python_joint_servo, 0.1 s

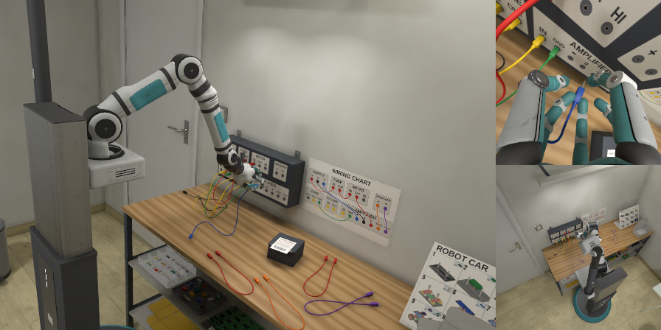R joints 15 51 106 -26 -26 121, 723 -121 975, 74 1 -67, -19 -95 -23, 40, tips 0 -36 147, 35 -12 146, 21 30 147, 1 11 144, -8 -10 146. Torso joints 844. Base. Camera -532 -1284 1688, 68 65 -34, 72 -69 9
arm.servo_j([0.254, 0.889, 1.853, -0.458, -0.456, 2.117])
arm.gripper.move(0.040)
arm.move_thumb(0.000, -0.036, 0.147)
arm.move_index(0.035, -0.012, 0.146)
arm.move_middle(0.021, 0.030, 0.147)
arm.move_ring(0.001, 0.011, 0.144)
arm.move_little(-0.008, -0.010, 0.146)
torso.move(0.844)
base.move(0.000, 0.000, 0.000)

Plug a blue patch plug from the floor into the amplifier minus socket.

arm.servo_j([0.215, 0.969, 1.784, -0.384, -0.464, 2.076])
arm.gripper.move(0.025)
arm.move_index(0.034, -0.011, 0.146)
arm.move_middle(0.021, 0.030, 0.146)
arm.move_ring(-0.002, 0.000, 0.140)
arm.move_little(-0.001, 0.002, 0.140)
